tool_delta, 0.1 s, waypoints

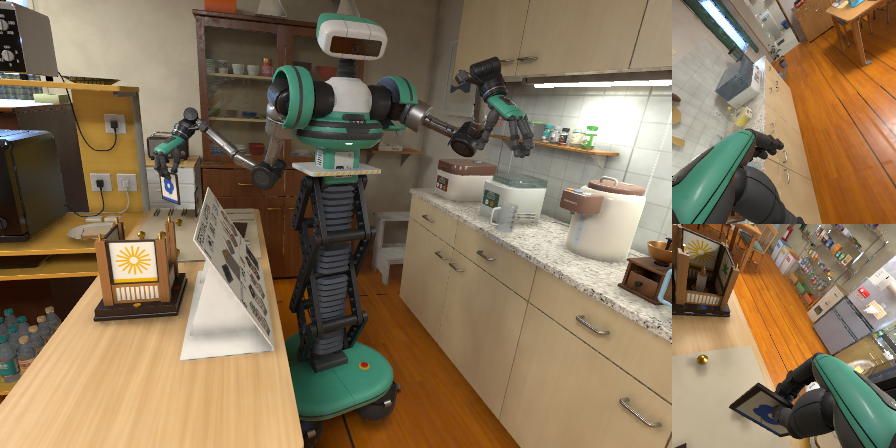R -564 287 1298, -1 100 0, -62 -1 -78, 0, tips 15 39 124, 23 53 126, 7 54 125, -11 43 56, -22 42 51. L 430 99 986, 0 100 0, -47 0 88, 96, tips 15 12 123, 21 -106 124, 4 -106 125, -13 -107 122, -28 -104 102. Base. Camera 1367, 2 32 95, 100 -6 0

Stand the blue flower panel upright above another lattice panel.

R564549481499501479499t501514495i498492497m499494497r500500500l500500500 L500500500500500500500 B500500500
